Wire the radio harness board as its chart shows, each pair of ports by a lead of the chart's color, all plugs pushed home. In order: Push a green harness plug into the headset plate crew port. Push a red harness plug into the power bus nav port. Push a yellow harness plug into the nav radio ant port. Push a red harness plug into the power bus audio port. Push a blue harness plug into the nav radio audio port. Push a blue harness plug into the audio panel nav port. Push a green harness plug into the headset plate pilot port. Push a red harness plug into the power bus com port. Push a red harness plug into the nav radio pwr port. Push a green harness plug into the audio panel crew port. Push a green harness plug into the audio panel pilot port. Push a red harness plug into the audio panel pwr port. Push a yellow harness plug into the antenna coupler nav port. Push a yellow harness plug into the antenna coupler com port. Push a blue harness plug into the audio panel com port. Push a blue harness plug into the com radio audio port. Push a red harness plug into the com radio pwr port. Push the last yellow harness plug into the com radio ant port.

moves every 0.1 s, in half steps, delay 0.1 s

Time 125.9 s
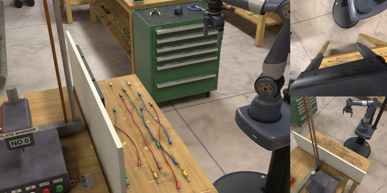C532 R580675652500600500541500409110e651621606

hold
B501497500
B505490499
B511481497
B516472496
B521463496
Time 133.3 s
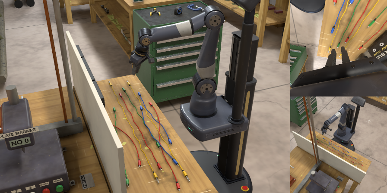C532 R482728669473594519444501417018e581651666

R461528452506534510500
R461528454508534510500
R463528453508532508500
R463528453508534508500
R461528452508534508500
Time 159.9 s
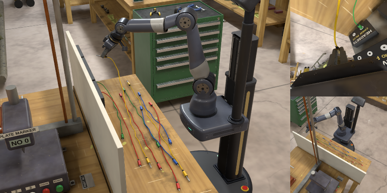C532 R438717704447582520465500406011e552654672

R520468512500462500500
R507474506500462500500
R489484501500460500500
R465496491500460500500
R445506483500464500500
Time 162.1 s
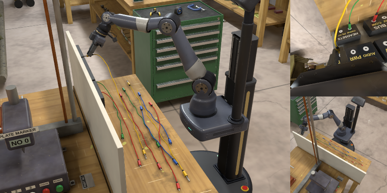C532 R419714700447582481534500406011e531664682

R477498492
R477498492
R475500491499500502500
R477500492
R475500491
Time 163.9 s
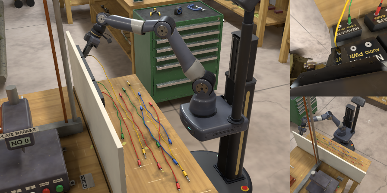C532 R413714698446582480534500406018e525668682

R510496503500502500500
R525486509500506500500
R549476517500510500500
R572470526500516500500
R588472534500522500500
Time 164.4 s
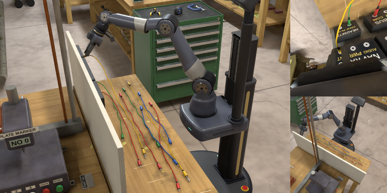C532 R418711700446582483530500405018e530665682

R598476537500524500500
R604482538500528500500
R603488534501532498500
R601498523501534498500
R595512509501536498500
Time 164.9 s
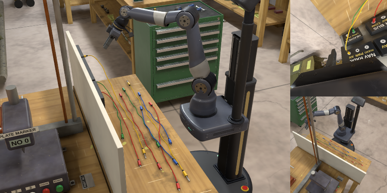C532 R444705709442582497506500400018e555654675

R586530490501538498500
R574546472500538500500
R562554463500538500500
R553556456501538498500
R544554454501538498500
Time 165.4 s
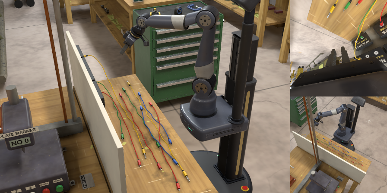C532 R465713706444582515474500403018e577651665

R533552455500538500500
R521550452498538499500
R510548449498538499500
R494542447500538500500
R478538444500538500500
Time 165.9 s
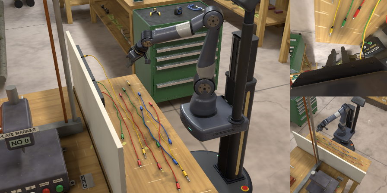C532 R474727693453582534442500419018e580651665

R466538443498540499500
R461540444498540499500
R465548447500536500500
R469558454500532500500
R476556467499524502500
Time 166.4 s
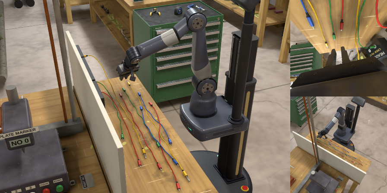C532 R466740676470582549415501448018e557653662

R486542482499516502500
R496524493498508499500
R499510498498502499500
hold
hold
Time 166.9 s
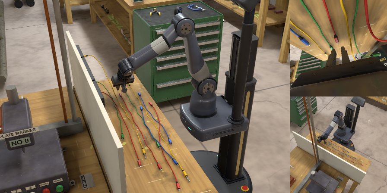C532 R462750671477582553408500460018e545656658

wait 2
R502512499500506500500
R503526495500510500500
R503538495500510500500
R502544499500508500500
R502536501
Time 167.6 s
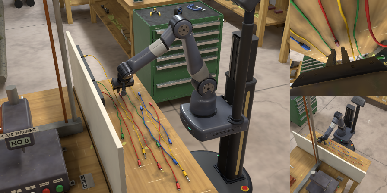C532 R463756670480582554406500465018e541658656

R502522501
R502510501
hold
hold
R500504500500500500496
hold
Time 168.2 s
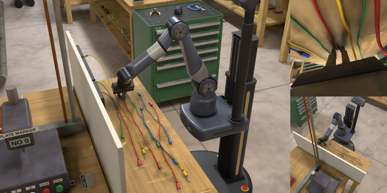C532 R463761670481582554406500467018e538660655

R500504500498500499482
hold
R499504502
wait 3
R499484502500496500500
R497464497500492500500
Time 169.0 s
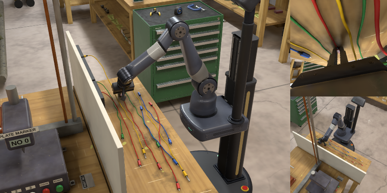C532 R463761670481582555406500467011e538660655

R487444486499482502500
R477434471500472500500
R468440458500468500500
R462454450500466500500
R464464451500464500500
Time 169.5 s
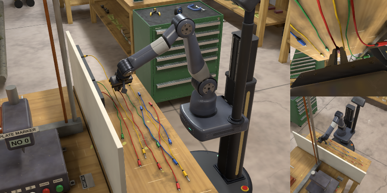C532 R458747664471582550414500449011e545657656

R467468454498462499500
R474476460498462499500
R478484465499462502500
R485490471499462502500
R490496475500464500500
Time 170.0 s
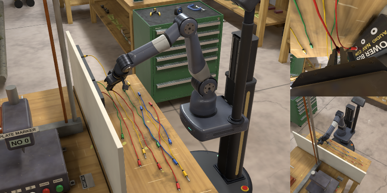C532 R449740651455582536437500422011e548656656

R496502478500464500500
R499506479498462499500
R501506482498464499500
R501506482500464500500
R501508482500464500500
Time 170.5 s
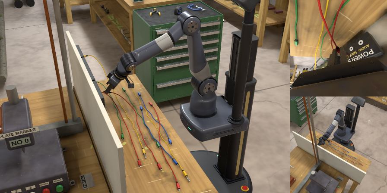C532 R448740645446582520465500406011e552654658

R501508482500462500500
R503508482500462500500
R503506482498464499500
R499506481498464499500
R494508478500464500500
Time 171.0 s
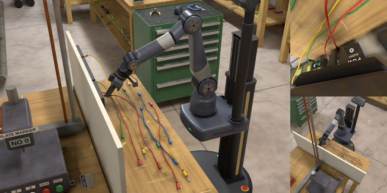C532 R448742640443582500500501400011e554654660

R484512473500466500500
R474512472500470500500
R475510479500478500500
R483506485500486500500
R493502494499492502500
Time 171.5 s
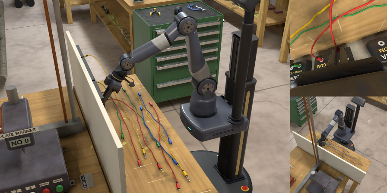C532 R443746633446582482531500405011e547656659

hold
hold
hold
hold
R493498496
R485498494
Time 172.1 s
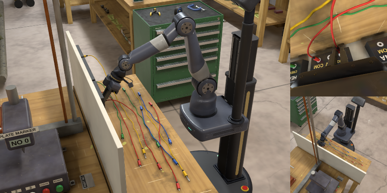C532 R442746632446582480535500406011e546656659

R483498493
R487498494
R487498494
R483498493
R483498493
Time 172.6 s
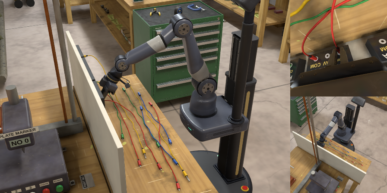C532 R438746630446582481534500406011e543657658

R481500493
hold
hold
R496498499
R504498501
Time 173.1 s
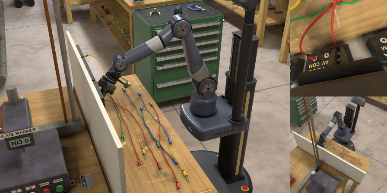C532 R437746630447582481535500406011e541658658

hold
R504498501
R504498501
hold
R504498501500498500515
R504498501500498500507
hold
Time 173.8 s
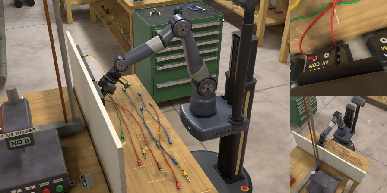C532 R437746630446582480535501406012e542658658

hold
R503498503
R519492507498504499500
R536482514499508498500
R560474524501514498500
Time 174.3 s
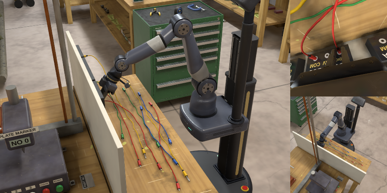C532 R439745630446582480534500406018e543657658

R578472532502520501500
R596472536500528500500
R601478540500532500500
R601482540500534500500
R597482539501536498500
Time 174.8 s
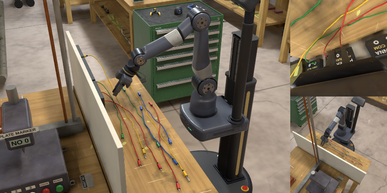C532 R460738639443582492514500401018e566651663

R585482529501538498500
R567484520501538498500
R549484509500540500500
R533484501502540501500
R522484494502538499500
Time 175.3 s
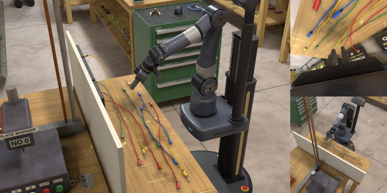C532 R480734645443582510483500402018e585651669

R519486493501538498500
R517490492500538500500
R515494492500538500500
R515498492500538500500
R513502491500538500500
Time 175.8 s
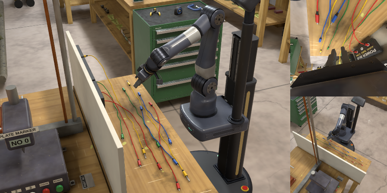C532 R486730643451582530448500414018e580651668

R510508492501538498500
R508514492501538498500
R506520491500538500500
R507526489500538500500
R506532491500538500500
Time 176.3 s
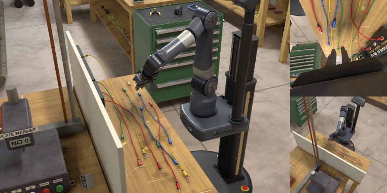C532 R489733640465582546421500439018e570651661

R504538493498536499500
R504548493498534499500
R505556495500530500500
R503550497500522500500
R502536499500514500500
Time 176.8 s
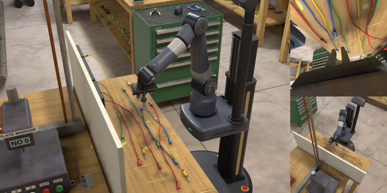C532 R491745638484582555404500472018e557654651

R502518501500506500500
hold
hold
hold
hold
hold
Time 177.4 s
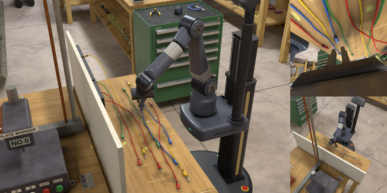C532 R491750637488582556402500478018e554655648

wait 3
R494504513500504500482
R487512525500506500500
R481520538500508500500
R480524544499508502500
R484528535499506502500
R490532520500504500500
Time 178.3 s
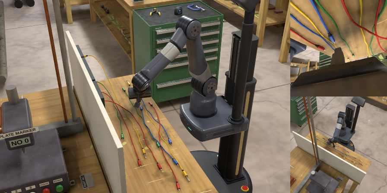C532 R487754645491582557401500484000e550656649

R496526507500502500500
R501520504
R509510505
R515502504
R518498503
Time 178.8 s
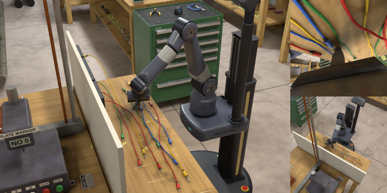C532 R487761647492582557401500486000e547657648

R514498502500500500521
R508500502
hold
hold
hold
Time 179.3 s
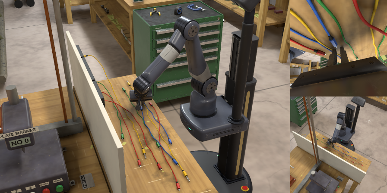C532 R490761648492582557401500486018e548657648

hold
R502500499
R504500485
R506498471
R506498462
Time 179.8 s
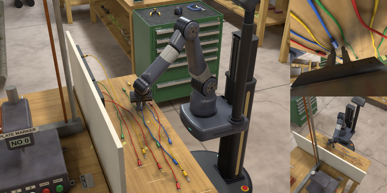C532 R490761646492582557401500486021e548657647

R507500460500500500497
R504502468
R504504478
R503504490
R502504494498500499497
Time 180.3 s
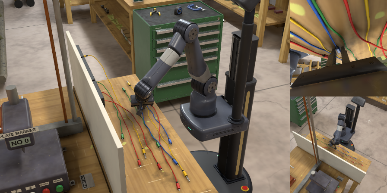C532 R491761637492581558401500486018e547658643

hold
R499504496498500501485
hold
hold
R500504500496500499500
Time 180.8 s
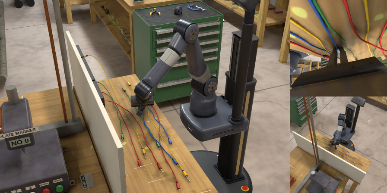C532 R491761637491581558401500486011e547658643

hold
hold
R499486502498496499500
R498464506498492499500
R493440525500488500500
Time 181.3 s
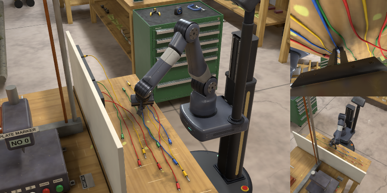C532 R491759637491582557401500484011e548658644

R488428544500484500500
R484428568500482500500
R479436584500482500500
R478440587500484500500
R478440589502484501500
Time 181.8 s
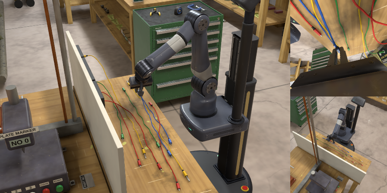C532 R487741653482582554405500469011e561652656

R476440589501480502500
R472440588501476502500
R470444581502470501500
R467450576500466500500
R465456567500464500500
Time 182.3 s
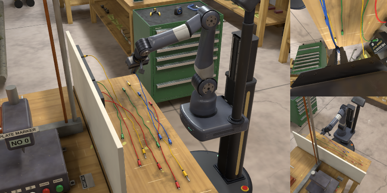C532 R481726674472582550413500451011e575651665

R467460560502462501500
R468462558501462502500
R468464556499462502500
R466466551500462500500
R462468541502462501500
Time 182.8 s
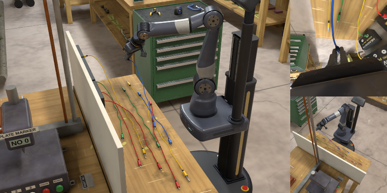C532 R471714692455582535439499421011e581651665

R458474524502462501500
R456480509500462500500
R450488493500462500500
R448494480500462500500
R446496471499462502500
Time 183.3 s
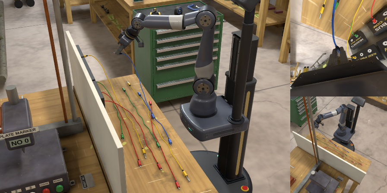C532 R458709696446582517470500405011e573651666

R446496469499462502500
R446498469500462500500
R447498467500462500500
R441504465499462502500
R436510462499462502500
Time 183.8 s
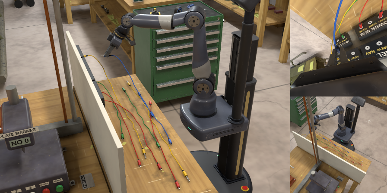C532 R443709687443582497506500400011e561652669

R436516462500466500500
R438518462500470500500
R453516473499478502500
R468512481499486502500
R486504492
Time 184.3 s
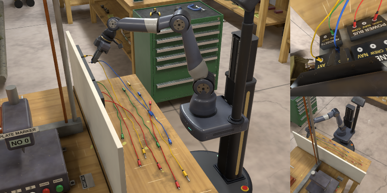C532 R428713678446582482533500405011e543657672

R497500497500498500500
hold
hold
hold
hold
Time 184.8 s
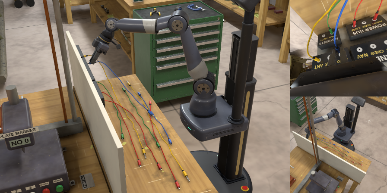C532 R426714677446582481534500406011e541658672

hold
R504498501
hold
hold
hold
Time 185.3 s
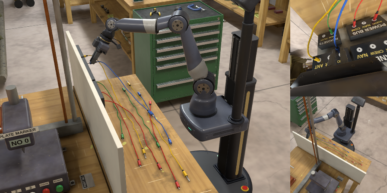C532 R427714677446582481534500406011e541658672

hold
R493498496
R484498491
R483498493
R485498496
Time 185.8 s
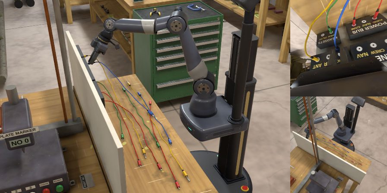C532 R424714676446582481534500406011e539659672

R483498493
R481498493
R481498493498500501500
R483498493
R485498494
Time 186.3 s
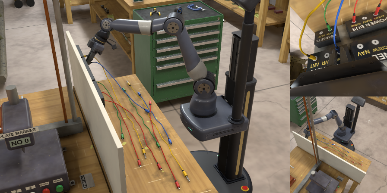C532 R420713675447583480534499406011e535661672

hold
hold
hold
hold
R498498499
R504498501
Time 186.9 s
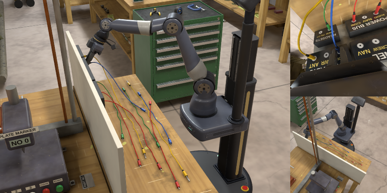C532 R420713674447583480534499406011e534661672

R506498502
hold
hold
R504498501500500500514
R504498501500500500507
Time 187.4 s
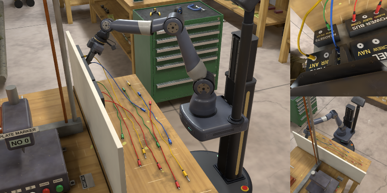C532 R420713674446582480534499406011e535660672

hold
hold
hold
hold
R512494503500498500500
R527486507500494500500
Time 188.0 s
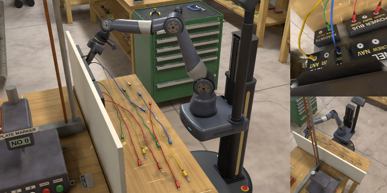C532 R420713675446582480534499406018e536660672

R549478517500488500500
R572472526500482500500
R587470530500474500500
R599476533500468500500
R601484531500464500500
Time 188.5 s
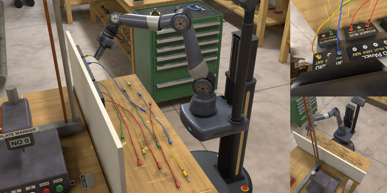C532 R435708680449582473547500412018e547656673

R608486531500460500500
R606498520501462498500
R605516503501464498500
R600536482501466498500
R592552465500470500500
